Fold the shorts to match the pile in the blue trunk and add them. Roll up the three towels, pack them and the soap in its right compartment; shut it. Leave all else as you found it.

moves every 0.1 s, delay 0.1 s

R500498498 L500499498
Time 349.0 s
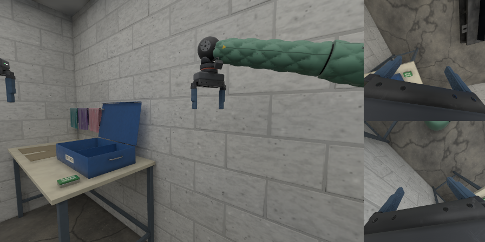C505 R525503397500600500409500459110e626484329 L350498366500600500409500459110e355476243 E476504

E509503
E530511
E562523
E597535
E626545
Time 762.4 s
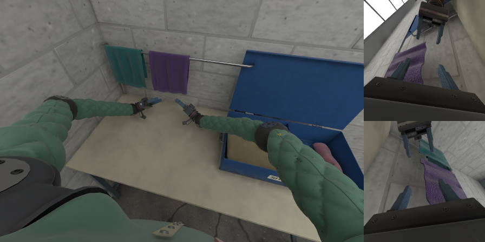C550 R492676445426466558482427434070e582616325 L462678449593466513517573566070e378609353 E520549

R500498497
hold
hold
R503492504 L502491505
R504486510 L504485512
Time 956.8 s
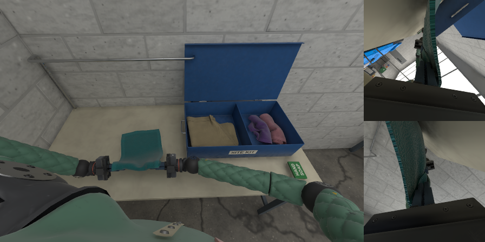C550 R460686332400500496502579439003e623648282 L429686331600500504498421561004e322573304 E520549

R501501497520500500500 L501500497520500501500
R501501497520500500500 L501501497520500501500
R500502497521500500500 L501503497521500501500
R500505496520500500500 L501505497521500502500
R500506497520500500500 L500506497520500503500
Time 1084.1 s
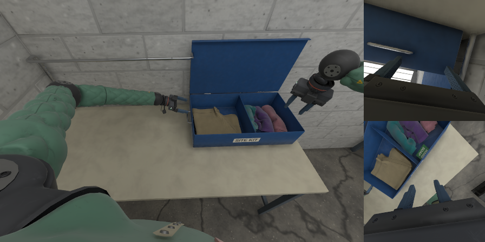C550 R615615365498599513579510440048e686560251 L509686442594534504496500600110e382598362 E520549

R490480538503514502492
R491480538503514503500
R491480538503515503493e483495537
R490480538502515502500
R490479538502514502493
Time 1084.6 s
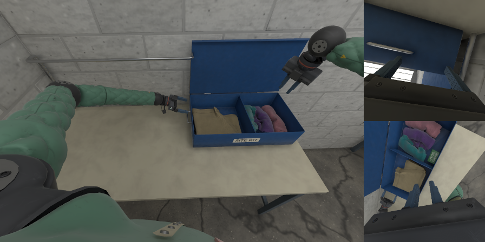C550 R611606385497598518560516422026e679558267 L509686442594534504495500600110e382598362 E520549

R490480538502514502500
R491481538503514502492
R491483538503514502500
R493486537502513502500
R493489535502511502500
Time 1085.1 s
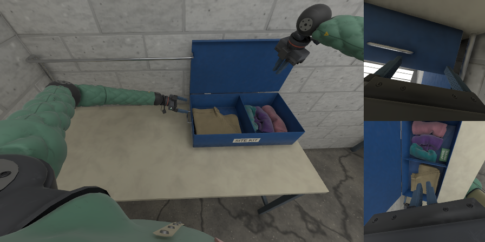C550 R606596406499598521538520410011e670554284 L509686441594534504495500600110e382598362 E520549

R494492535502509502500
R494495535502508502500
R494498536502508502496e471499534
R494500535502508502500e470500533
R494499535502507501497
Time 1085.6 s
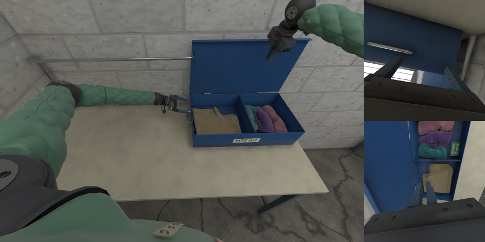C550 R602593425499597523521523405010e659553298 L509686441594534504495500600110e382597362 E520549

R494500534501507501500
R494500535501507502495
R495500535502507502500
R495499532502507501500
R497499519501504501500
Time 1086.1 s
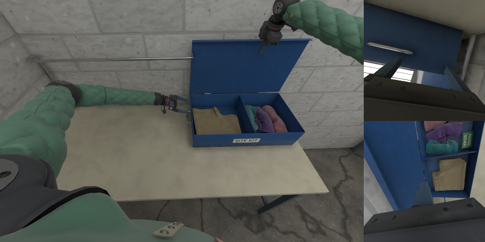C550 R599594444499597525508525403000e645552311 L509686441594534504495500600110e382598361 E520549

hold
hold
hold
hold
hold
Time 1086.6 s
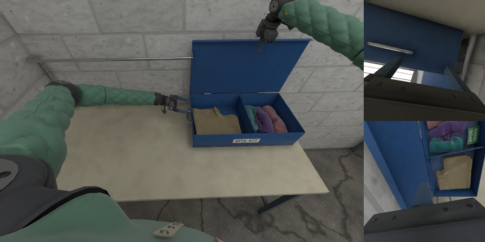C550 R598594449499597526504526403000e641552314 L509686441594534504495500600110e382597361 E520549

R499498499
hold
hold
hold
hold
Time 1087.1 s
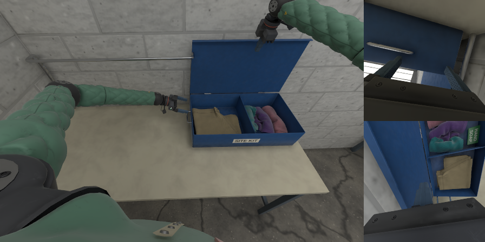C550 R598594450499597526504526403000e641552314 L509686441594534504495500600110e382597361 E520549

hold
hold
hold
hold
hold
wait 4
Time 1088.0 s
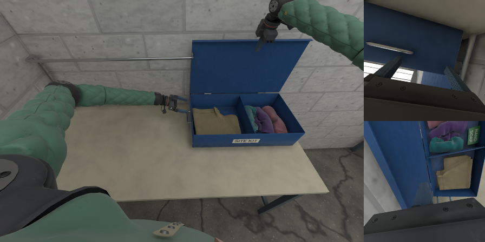C550 R598594450499597526504526403000e641552314 L509686441594534504495500600110e382597361 E520549

hold
hold
hold
hold
hold
hold
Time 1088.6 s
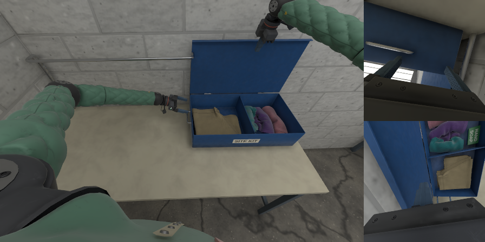C550 R598594450499597526504526403000e641552314 L509686441594534504495500600110e382597361 E520549

hold
L504498499
L507499499
L510499500
L509499499501501501500
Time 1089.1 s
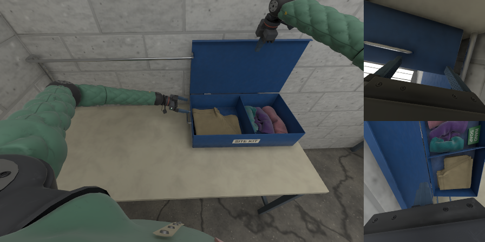C550 R598594450499597526504526403000e641552315 L511686441594534504495500600110e383598362 E520549

L506498499
L502498499
hold
R500498498
hold
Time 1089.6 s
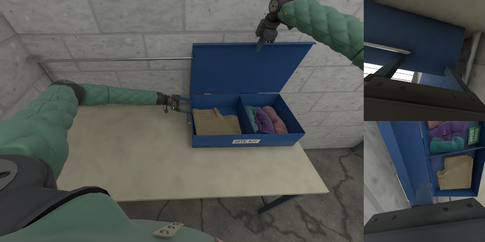C550 R598594450499597526504526403000e641552314 L513686441594534504496499600110e385598363 E520549

hold
L501498498
hold
hold
hold
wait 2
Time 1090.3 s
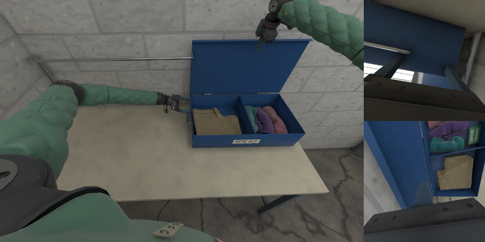C550 R598594450499597526504526403000e641552315 L513686441594534503497499600110e385598363 E520549

L505499499
L508498499
L511498499
L514498499
L516498499
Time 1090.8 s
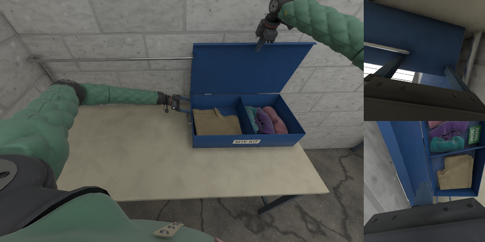C550 R598594450499597526504526403000e642552315 L514687441594535502498499600110e387598363 E520549

L519497498
L521497498
L524497498
hold
L524497497
